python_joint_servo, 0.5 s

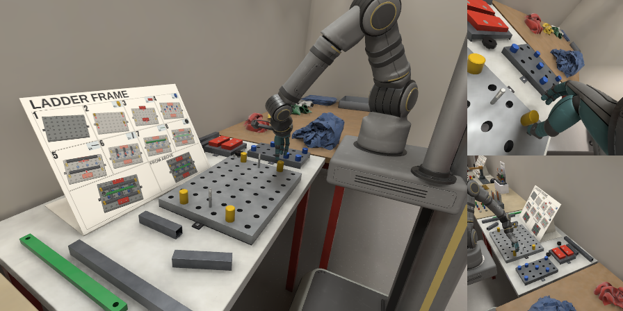R joints -66 33 -35 123 -17 51 135, 354 76 63, 0 -1 -100, 2 -100 1, 51, tips 13 8 105, 20 71 106, 6 72 106. Torso joints 593. Base. Camera 89 883 388, 46 -81 -37, -86 -50 3
arm.servo_j([-1.149, 0.578, -0.613, 2.143, -0.302, 0.893, 2.349])
arm.gripper.move(0.051)
arm.move_thumb(0.013, 0.008, 0.105)
arm.move_index(0.020, 0.071, 0.106)
arm.move_middle(0.006, 0.072, 0.106)
torso.move(0.593)
base.move(0.000, 0.000, 0.000)

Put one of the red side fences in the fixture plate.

arm.servo_j([-1.020, 0.581, -0.654, 2.080, -0.488, 0.718, 2.057])
arm.gripper.move(0.058)
arm.move_thumb(0.013, 0.004, 0.105)
arm.move_index(0.020, 0.074, 0.105)
arm.move_middle(0.006, 0.075, 0.106)
